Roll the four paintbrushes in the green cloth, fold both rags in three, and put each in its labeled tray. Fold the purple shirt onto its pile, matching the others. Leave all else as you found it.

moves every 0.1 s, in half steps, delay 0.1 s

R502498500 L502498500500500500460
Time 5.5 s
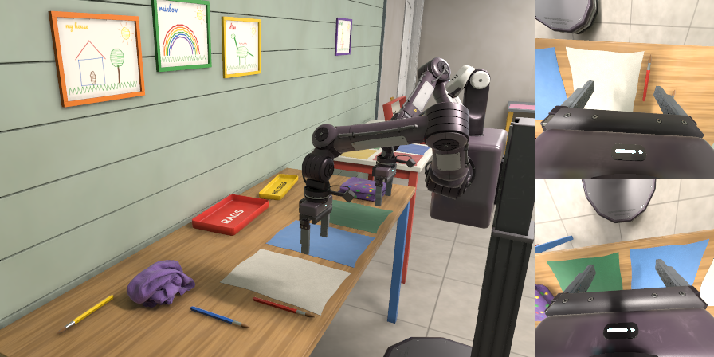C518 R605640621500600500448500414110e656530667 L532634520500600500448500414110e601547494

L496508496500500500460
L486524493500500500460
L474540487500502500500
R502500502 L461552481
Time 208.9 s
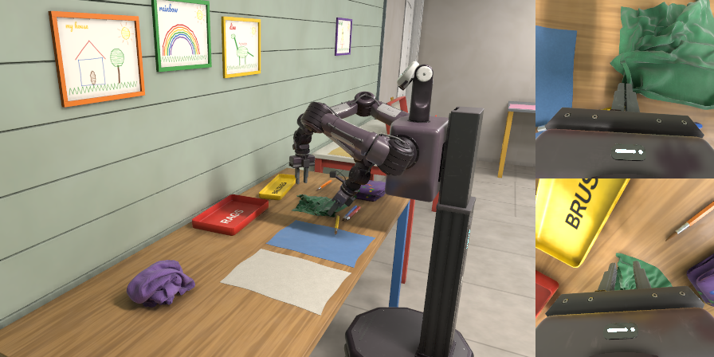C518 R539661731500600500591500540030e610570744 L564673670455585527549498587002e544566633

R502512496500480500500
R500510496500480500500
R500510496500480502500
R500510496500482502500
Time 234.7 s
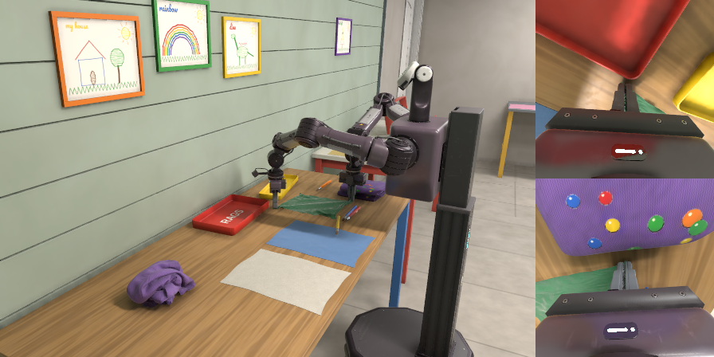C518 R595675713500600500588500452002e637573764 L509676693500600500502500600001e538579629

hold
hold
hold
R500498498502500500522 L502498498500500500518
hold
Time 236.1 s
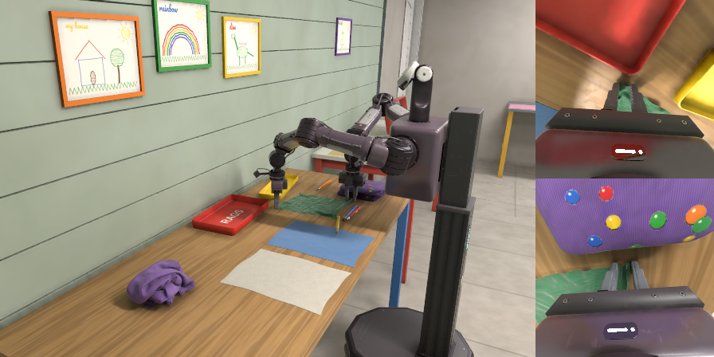C518 R594676713500600500588500452024e636573764 L510676693500600499502501600019e538579629

R502462498e512482498 L510434488500494500500
R500456500e514482497 L515436481500486500500
R496454506e516480497 L521452473500478500500
R492458512 L525472465500472500500
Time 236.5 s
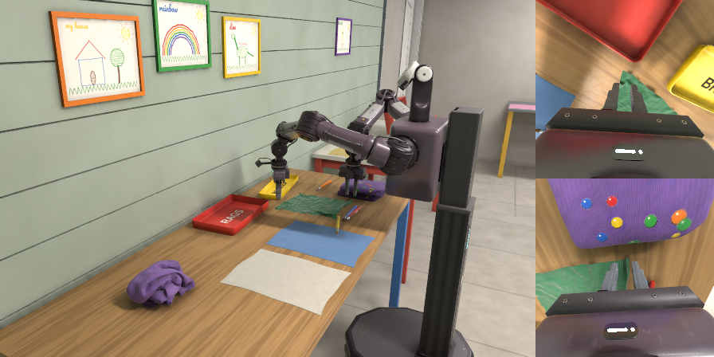C518 R594667714500600500588500452024e639569763 L512662691500600500494500600019e538572624

R489464520500502500500 L527482463500468500500e493488462
R485468527 L527482463500468500500e497482464
R483474531 L527482463500468500500e501478466
R481478535500502500500 L529482463500468500500e501484466
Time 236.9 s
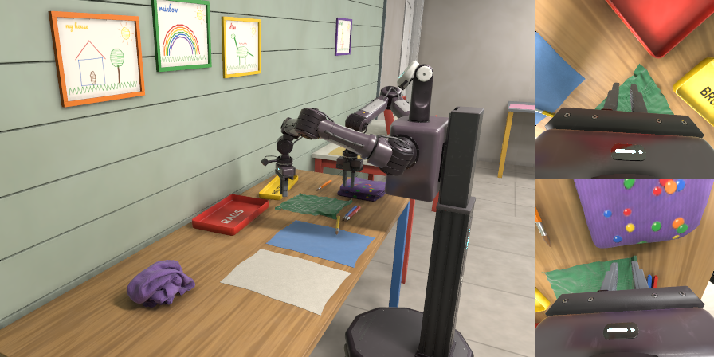C518 R591659719500600500587500451024e644565763 L518658683500600500471500596019e537568615

R481480537 L529482463500468500500e501484468
R481480535 L527484463500468498500e503482470
R481480535502502500500 L527484463500468498500e503486468
R481480535 L529484463500468500500e501494468
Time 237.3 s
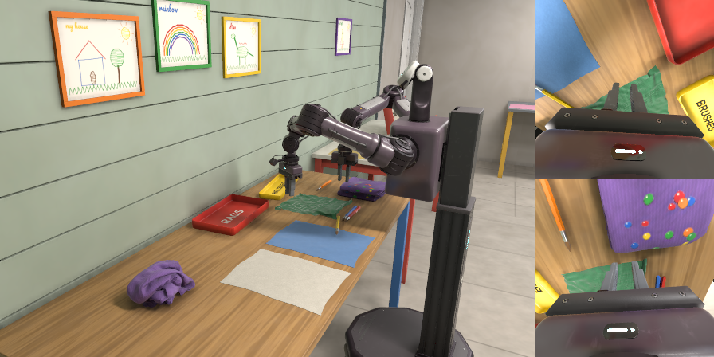C518 R586655727500600500587500450024e647564764 L524655675500600500448500585019e537564606

R481480535e502484492 L527482463500468500500e505488468
R481480535500502500500e500476488 L527482463498468500500e509482472
R483480533e498482490 L525484465498470500500e507488474
R485484529 L523486471500474500500e503496474
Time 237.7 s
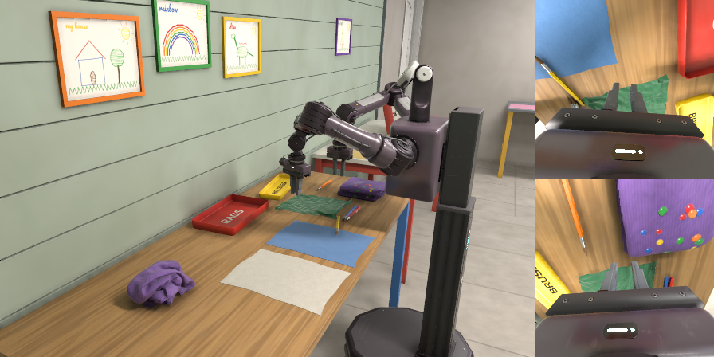C518 R582651735500600500586500449024e648561762 L529651667499600500429500570019e539561597

R489488522 L519488477500480498500e503496480
R491490516 L513490482500484498500e506492488
R496494508 Le504494496
L504498496
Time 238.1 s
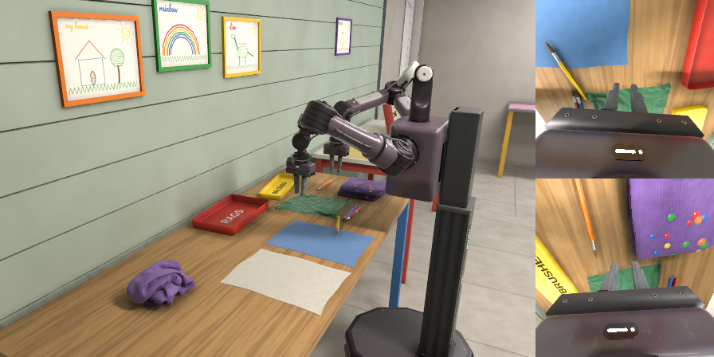C518 R579649740500600500586500449024e648560762 L533649663500600500419500559019e540559592

hold
hold
R505500478500500500524 L504500492500496500500
R512504456 L507500484500494500500
R518506435 L509498476500492500500
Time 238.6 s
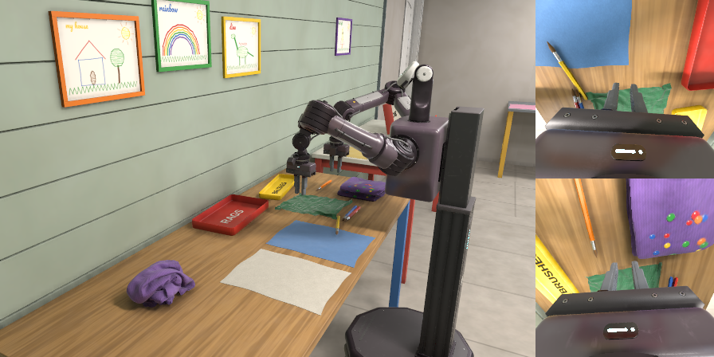C518 R580649738500600500586500449024e647560761 L533649662500600499419501558019e540559591

R519508425 L511498470500490500500
R519510421500498500500 L511500470500488500500
R521510419e470494487 L509502470500488502500
R521510419500498500500e465492483 L509500470500488502500
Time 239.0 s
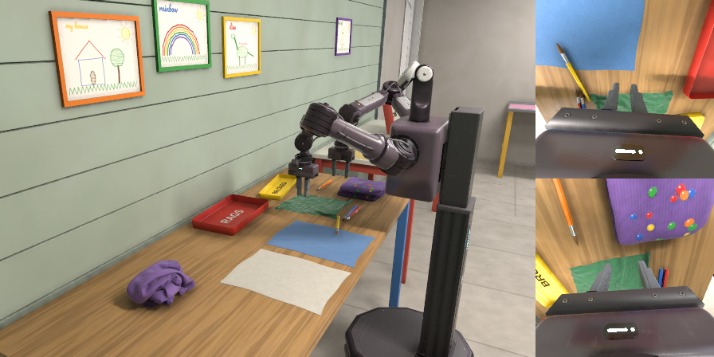C518 R583651723500600500586500449048e644560760 L535649657500600500414501552019e541560585

R521510419e459494481 L511500470500488500500
R521510419498498500500e457496480 L513500470500488498500
R519510421 L511500470500488500500
R515514421500498500500 L511500470500490500500e511496478
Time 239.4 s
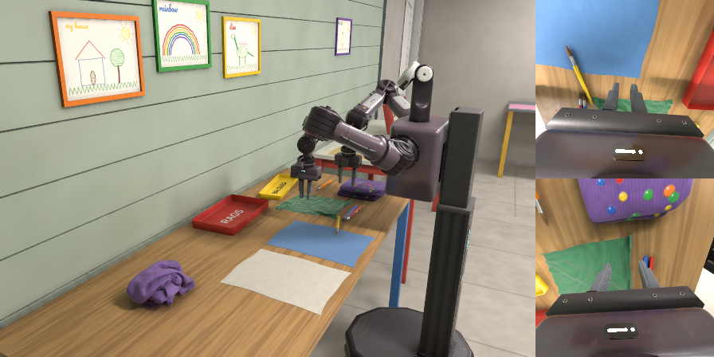C518 R588653705500600500587500450048e635558756 L537649650500600500410500544019e542562578

R511520422 L511500472500490500500e515486479
R505530426 L511500472500488500500e511496478
R498540432 L511500472500488500500e507506476
R494544444 L511500474498490500500
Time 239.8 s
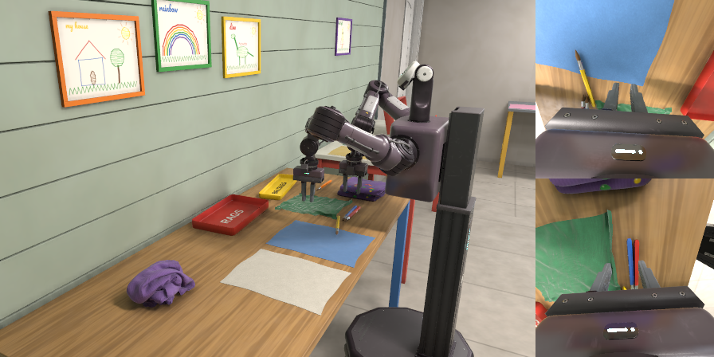C518 R590658688500600501587500451048e621558747 L539650644500600500407500536019e545561572

R494544456 L509500476500490500500
R499542474 L509500482500492500500
R504534488 L507498486
R504518498 L506498494498498500500
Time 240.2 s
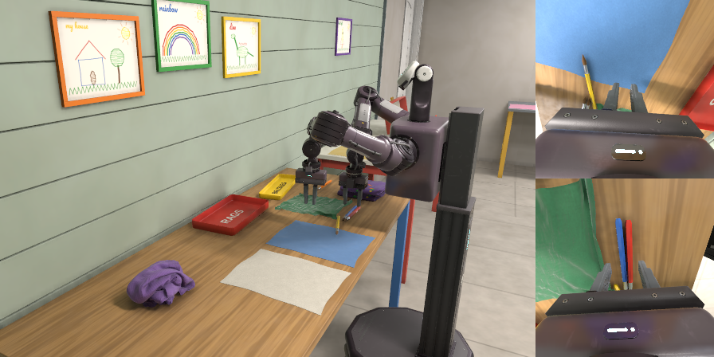C518 R589668678500600501587500451048e610564740 L540650638500600500404500529019e546563567

hold
R502500500
hold
hold
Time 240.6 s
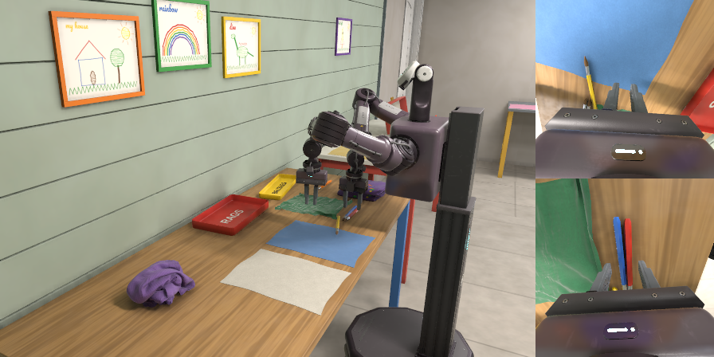C518 R589671678500600500587500451048e609566739 L541650637500600499404500528019e546563566

hold
R504498502
R504498504 L504498502
hold
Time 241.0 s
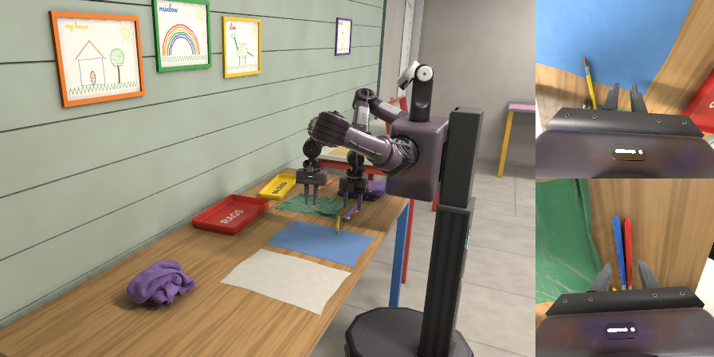C518 R589670678500600500587500451048e609566739 L541650637500600499404501528019e546563566

hold
hold
R502512500
R500524498
R500530498500502500500
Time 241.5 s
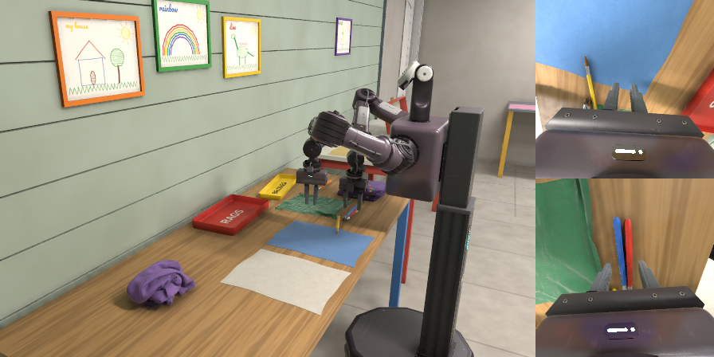C518 R589672678500600501587500451048e608566739 L541650637500600499404500528019e546563567

R502528498
R502516498500502502500
hold
hold
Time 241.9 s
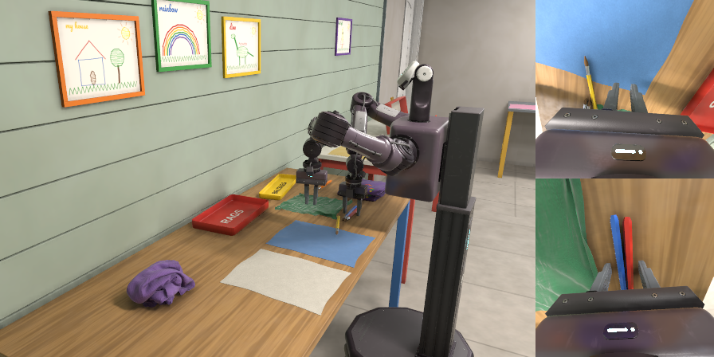C518 R589677677500600501587500450048e606570738 L541650637500600499404501528019e546563567

hold
R502500500500500500496
hold
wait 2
R502500500500500500496
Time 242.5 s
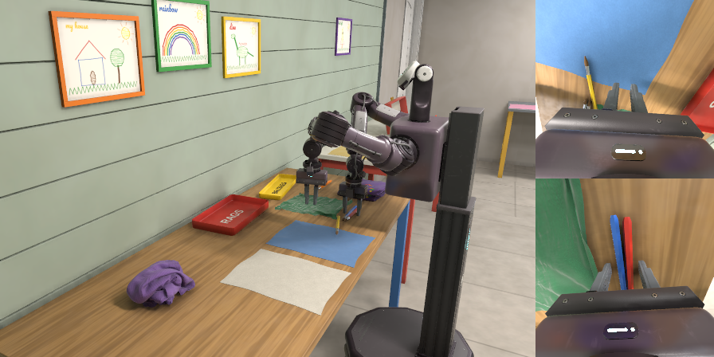C518 R589677677500600500587500450045e606570738 L541650637500600499404501528019e546563567

hold
R502500502500500500496
hold
R502500502500500502496
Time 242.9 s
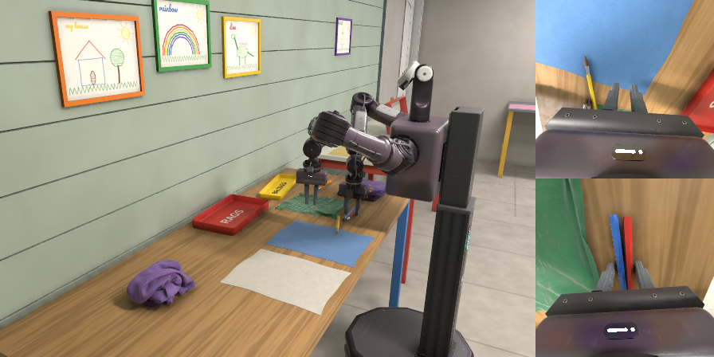C518 R589677677500600500587500450037e606570738 L541650637500600499404501528019e546563567

hold
R502500502500500500496
hold
R502500500500500500496
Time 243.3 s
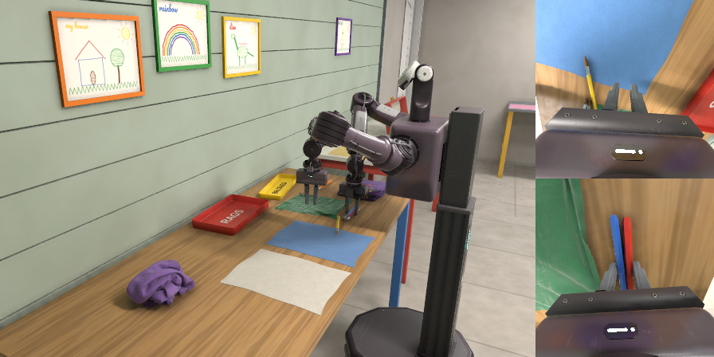C518 R589677677500600500587500450029e606570738 L541650637500600499404500528019e546563567

hold
R502500500500500500496
hold
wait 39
R502490500
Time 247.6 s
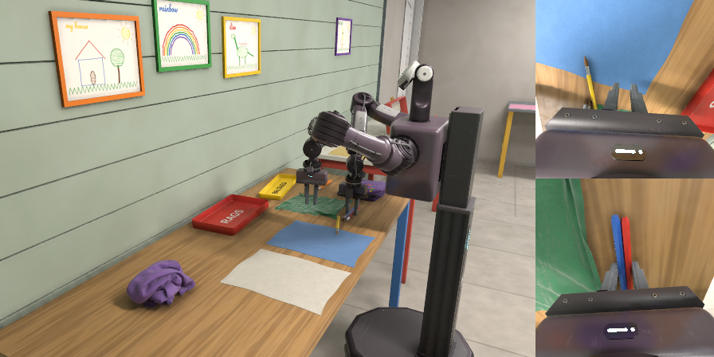C518 R589677677500600500587500450025e606570738 L541650637500600499404501528019e546563567

R502480500e508482500
R502474500
R502472500
R504472502
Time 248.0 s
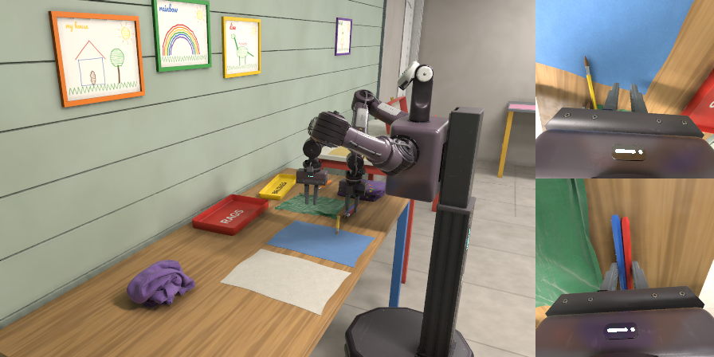C518 R589673677500600500587500450025e607567738 L541650637500600499404501528019e546564566

R502476502
R502486500
hold
R502498500
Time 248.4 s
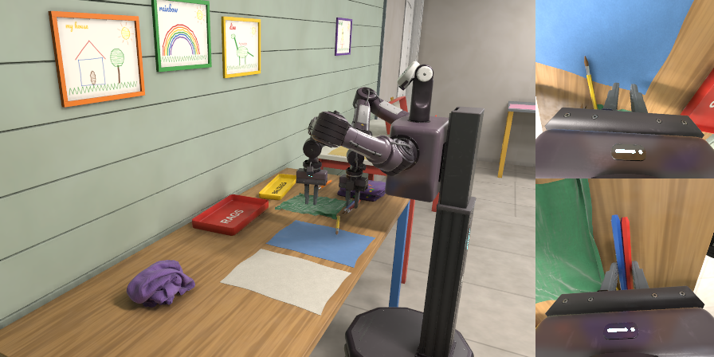C518 R589669677500600500587500450025e609565739 L541650637500600499404501528019e546564567

hold
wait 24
R484498513 L516504505500498500512
R463498527500502502500 L530508511
R447496540 L543512514500498502500
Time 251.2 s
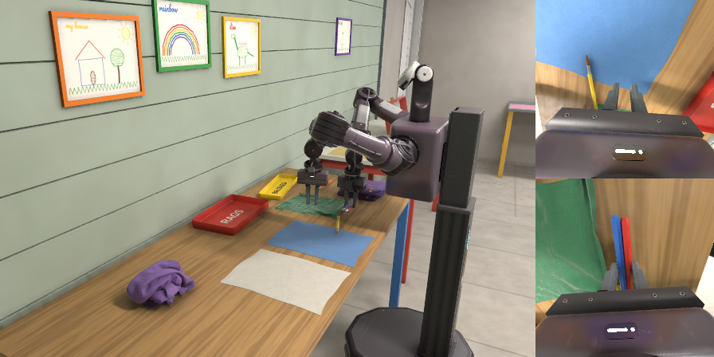C518 R586669679500600500587500450025e610565740 L543651638500600499404501527019e546564567

R436496546500502500500e508496508 L551516516502496502500
R430496549500502500500e504496502 L553518518502496500500
R430496547 L553518518500496500500
R432496549500502502500 L553516518500496500500
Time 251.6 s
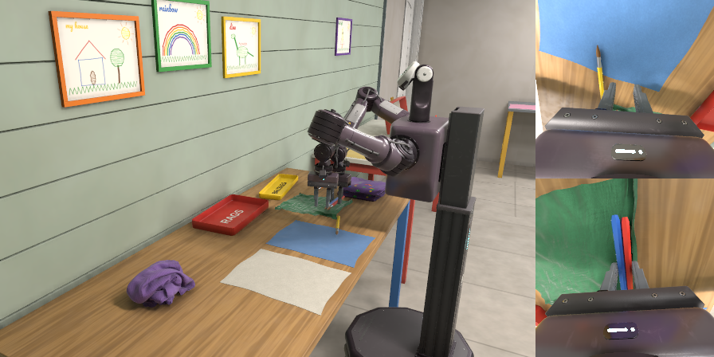C518 R571668689500600500586500449025e611564741 L553655642500600500403500525031e544563571

R432496549 L553518518500496500500e487490540
R432494549500502500500 L551522518502496500500e490492544
R432494547500502500500 L549526516
R438500544500502502500 L540530513500498498500
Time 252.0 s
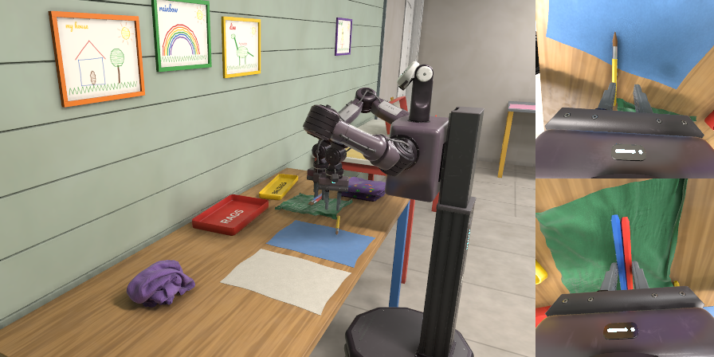C518 R555667700501600500585499448025e610565740 L564659646499600500402499522031e541561581

R445504538e481508481 L532532509
R461512527 L524528507
R477518517 L516520503
R490514506 L508510502
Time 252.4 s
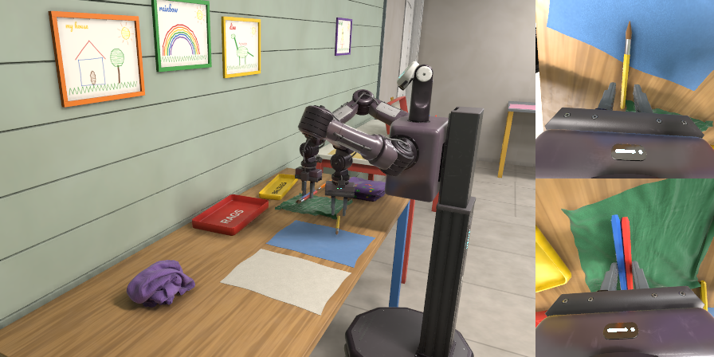C518 R544669707500600500585500447025e606567737 L570666648500600500402500521031e539563590

hold
hold
hold
hold
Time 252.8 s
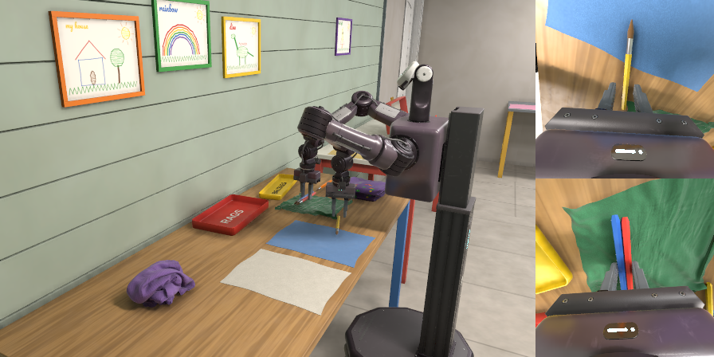C518 R543671707500600500585500447025e605569736 L570667648500600500402500521031e538564591

R502498502
hold
R504502500
R504508500500502500500
R502514500
R502516500
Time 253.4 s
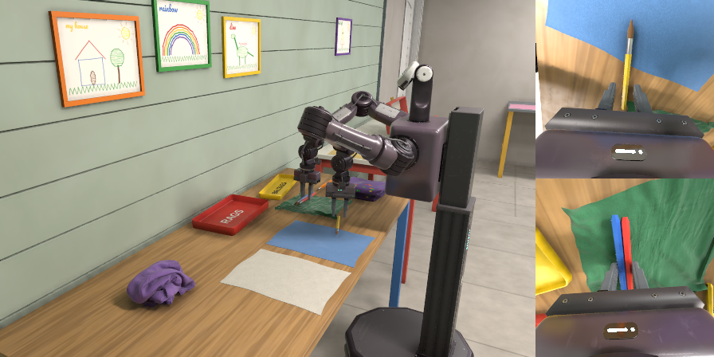C518 R543671707500600500584500446025e605569737 L570667648500600500402500521031e538563591

R502514500
R502514500
R504510500
hold
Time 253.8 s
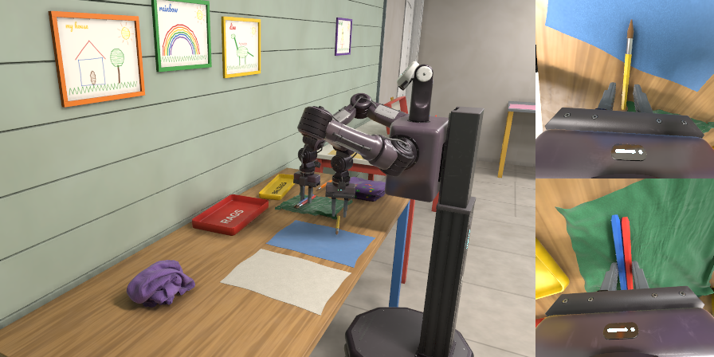C518 R543675707500600500584500446025e604571736 L570667648500600500402500521031e538563591

hold
R502498500500500500510
R502498500500500500507
hold
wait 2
